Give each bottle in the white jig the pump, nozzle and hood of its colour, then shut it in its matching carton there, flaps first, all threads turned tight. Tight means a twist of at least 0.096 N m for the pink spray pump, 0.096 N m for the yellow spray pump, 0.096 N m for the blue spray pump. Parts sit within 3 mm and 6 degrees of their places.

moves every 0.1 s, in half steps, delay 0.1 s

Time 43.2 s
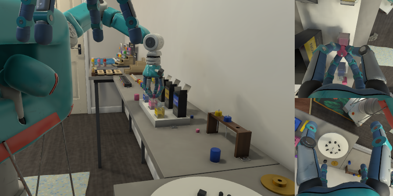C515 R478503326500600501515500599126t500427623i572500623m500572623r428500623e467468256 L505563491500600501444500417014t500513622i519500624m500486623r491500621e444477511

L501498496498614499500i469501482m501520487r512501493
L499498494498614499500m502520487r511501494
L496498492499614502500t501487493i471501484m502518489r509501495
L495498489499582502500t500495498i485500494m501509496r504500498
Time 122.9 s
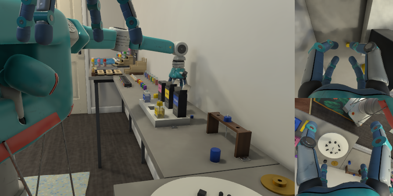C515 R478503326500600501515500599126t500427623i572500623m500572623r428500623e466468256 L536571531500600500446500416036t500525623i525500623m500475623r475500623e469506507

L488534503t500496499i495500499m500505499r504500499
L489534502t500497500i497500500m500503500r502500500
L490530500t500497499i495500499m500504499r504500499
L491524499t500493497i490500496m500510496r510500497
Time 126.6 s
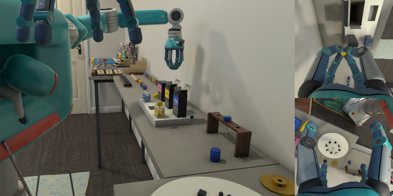C515 R478503326500600500515500599126t500427623i572500623m500572623r428500623e466468256 L528537511500600501446501416008t500510623i511500623m500489623r490500623e457487511

L462516399
L462516399499500502500
L462514399
L464514400
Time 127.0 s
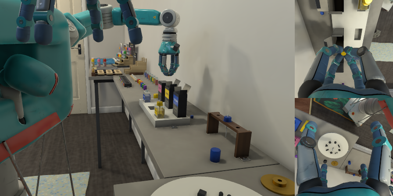C515 R478503326500600500515500599126t500427623i572500623m500572623r428500623e466468256 L521541489500600500446500416008t500510623i511500623m500489623r490500623e452483511

L464516400500500500500
L464518403
L472530423500500500500
L480540449
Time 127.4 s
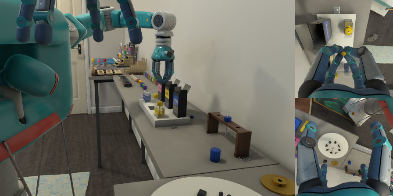C515 R478503325500600500515500599126t500427623i572500623m500572623r428500623e466468256 L513545468500600500446500416008t500510623i511500623m500489623r490500623e455485511

L489530475
hold
hold
hold
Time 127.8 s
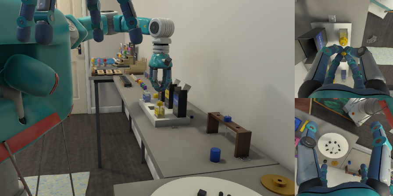C515 R478503326500600501515500599126t500427623i572500623m500572623r428500623e466468256 L511550463500600500446500416008t500510623i511500623m500489623r490500623e458489511

L502510501t500487492i481501488m500518489r519501488
L502522501t500484490i476501484m500523485r524501484
L502526501i476501484m500523484r525501483
L499524502502500501500t500483490i476501484r525501483e506504499
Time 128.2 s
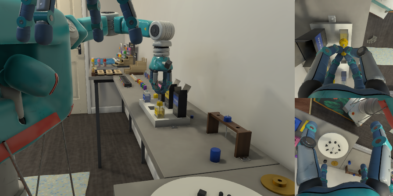C515 R478503326500600501515500599126t500427623i572500623m500572623r428500623e466468256 L512553463500600500446500416007t500510622i511500623m500490623r491500623e458490511

L499518502i476501484r525501483
L500512500i476501483r525501482
L499510502i476501483r525501482
L497508500t500483489i476501483r525501482
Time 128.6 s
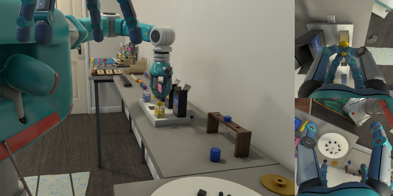C515 R478503325500600501515499599126t500427623i572500623m500572623r428500623e466467256 L512557463499600500446500416007t500510623i511500623m500490622r491500623e459491511

L498504499i476501484r525501483
Li476501484r525501483
Li476501484r525501483
Li476501484r525501483
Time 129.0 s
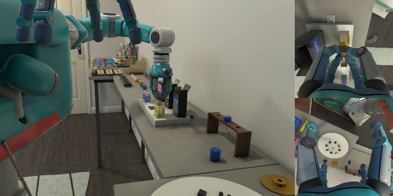C515 R478503325500600501515499599126t500427623i572500623m500572623r428500623e466467256 L512558463500600500446500416007t500510623i510500622m500490622r491500623e459491511

L499502502t500482487i474501481m500526481r527501479
L499504502t500480486i472501479m500527479r529501477
L500508500i471501479m500528479r529501477
L500510500i471501478r529501477
L499512502i471501478r529501477
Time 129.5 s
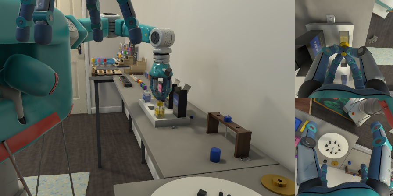C515 R478503325500600501515499599126t500427623i572500623m500572623r428500623e466467256 L512558463500600500446500416006t500509622i510500622m500490622r491500623e459492511

Li471501479r529501478
L499512502i472501479r529501478
Li471501479r529501478
Li471501479r529501478
Li472501480m500527480r528501479
L499506502t500482488i473501481m500526481r527501480
L499500502i474501482m500525482r526501481
